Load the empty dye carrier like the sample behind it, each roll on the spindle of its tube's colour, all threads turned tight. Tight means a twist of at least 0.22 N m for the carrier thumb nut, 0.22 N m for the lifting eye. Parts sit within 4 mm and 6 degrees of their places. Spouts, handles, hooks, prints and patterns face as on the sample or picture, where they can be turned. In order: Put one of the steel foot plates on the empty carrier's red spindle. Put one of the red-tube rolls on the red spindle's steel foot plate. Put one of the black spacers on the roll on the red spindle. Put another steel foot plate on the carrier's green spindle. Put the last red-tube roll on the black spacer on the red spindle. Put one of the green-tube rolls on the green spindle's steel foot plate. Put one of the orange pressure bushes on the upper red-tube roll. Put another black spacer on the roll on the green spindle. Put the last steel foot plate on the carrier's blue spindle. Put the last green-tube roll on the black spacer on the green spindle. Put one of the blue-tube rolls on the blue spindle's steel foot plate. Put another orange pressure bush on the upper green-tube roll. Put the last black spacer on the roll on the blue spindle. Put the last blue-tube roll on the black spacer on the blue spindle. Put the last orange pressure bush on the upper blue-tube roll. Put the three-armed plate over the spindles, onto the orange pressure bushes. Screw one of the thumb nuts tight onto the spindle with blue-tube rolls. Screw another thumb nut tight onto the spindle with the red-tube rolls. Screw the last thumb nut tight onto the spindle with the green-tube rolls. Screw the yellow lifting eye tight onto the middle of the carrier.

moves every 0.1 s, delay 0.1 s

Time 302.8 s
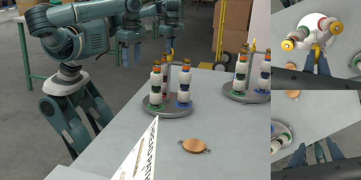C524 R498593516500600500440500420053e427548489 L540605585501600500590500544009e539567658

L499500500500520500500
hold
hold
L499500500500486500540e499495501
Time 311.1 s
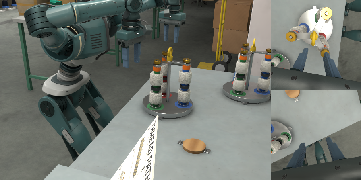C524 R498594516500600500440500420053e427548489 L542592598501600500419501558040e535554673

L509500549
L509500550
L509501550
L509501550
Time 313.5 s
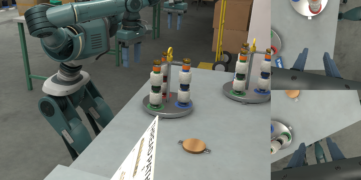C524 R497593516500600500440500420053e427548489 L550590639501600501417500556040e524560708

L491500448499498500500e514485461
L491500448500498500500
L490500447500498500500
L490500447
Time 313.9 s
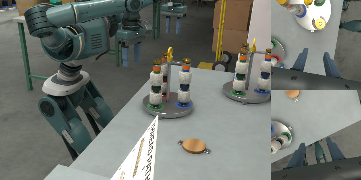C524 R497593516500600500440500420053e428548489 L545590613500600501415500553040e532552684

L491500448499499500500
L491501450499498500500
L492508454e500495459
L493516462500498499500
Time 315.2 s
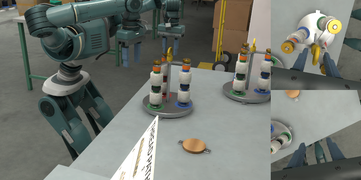C524 R497593516500600500440500420053e427548489 L540605585500600500412500548040e536555660

L500500500500497500500
hold
hold
hold
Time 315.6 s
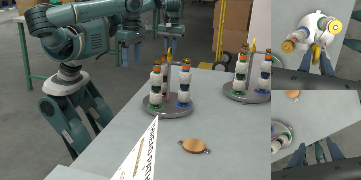C524 R497593516500600500440500420053e427548489 L540605585500600500411500546013e536555660

L500500500500499500500
L500500500500493500500
L500500500500487500500
L500500500500484500500
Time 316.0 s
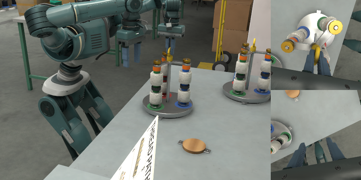C524 R497593516500600500440500420053e427548489 L540605585500600500409500541009e536555660

L500500500500485500500
L500500500500497500500
L500500500500511500500
L500500501500517500500
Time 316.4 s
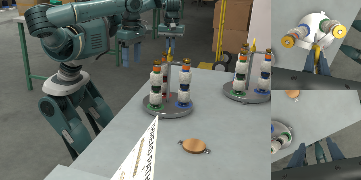C524 R497593516500600500440500420053e427548489 L540605585500600500405500531009e536555660

L500500501500517500500
L500500500500511500500
hold
hold
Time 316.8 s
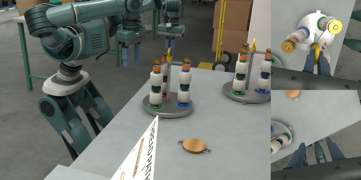C524 R497593516500600500440500420053e427548489 L540605585500600500412500547009e536556660

hold
L500500500500502500530
hold
hold
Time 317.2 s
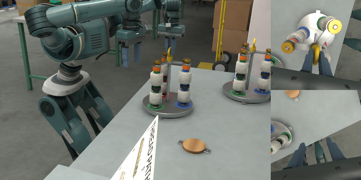C524 R497593516500600500440500420053e427548489 L540605585500600500412500548023e536556660

hold
hold
hold
L500496500
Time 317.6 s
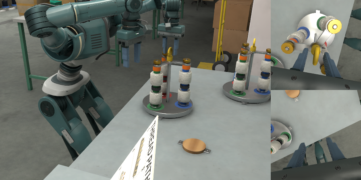C524 R497593516500600500440500420053e427548489 L540605585500600500413500549039e536556660

L500489500
L500479502
L501471506
L503473516e495487515
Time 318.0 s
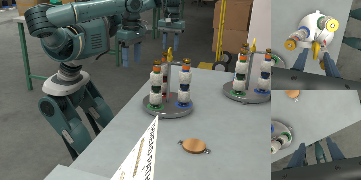C524 R497593516500600500440500420053e427548489 L540597586500600500413500549039e535552660

L506484531e497493530
L508494543e499501541
L509499548e498505546
L509500549
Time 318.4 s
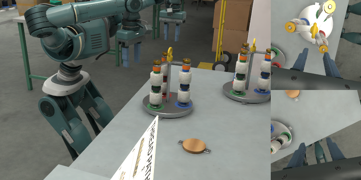C524 R498593516500600500440500420053e427548489 L543592603500600500413500549039e534551676

L509501550500500500500
L509501550
L509500550
L509500549
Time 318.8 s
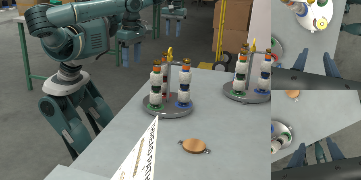C524 R497593516500600500440500420053e427548489 L547593625501600499413501549039e530556696

L509500549e483510537
L509500550e481510536
L509500550
L508501549
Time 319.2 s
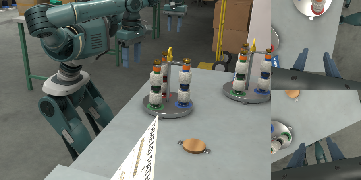C524 R497593516500600500440500420053e427548489 L551593647501600499413501549039e522562712

L509501547
L507500539
L505500527
L503500515
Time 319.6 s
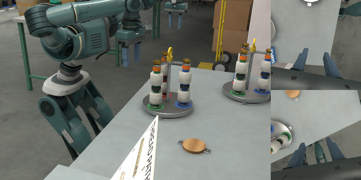C524 R497593516500600500440500420053e427548489 L554593664500600499413501549039e515567721

hold
hold
hold
hold
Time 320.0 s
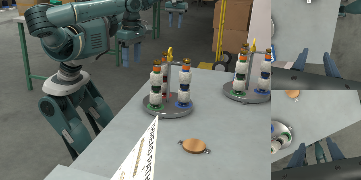C524 R497593516500600500440500420053e427548489 L555593665500600500413500549039e515567722

L500500500
hold
hold
hold
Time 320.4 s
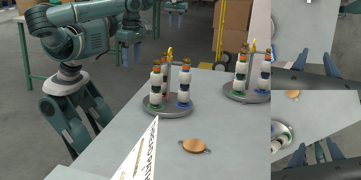C524 R497593516500600500440500420053e428548489 L555593665501600500413500549039e515567722

hold
hold
hold
hold
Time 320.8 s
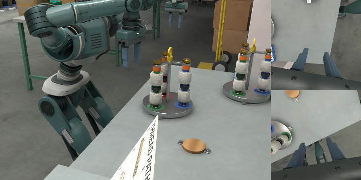C524 R497593516500600500440500420053e428548489 L555593665501600500413500549039e515567722

done
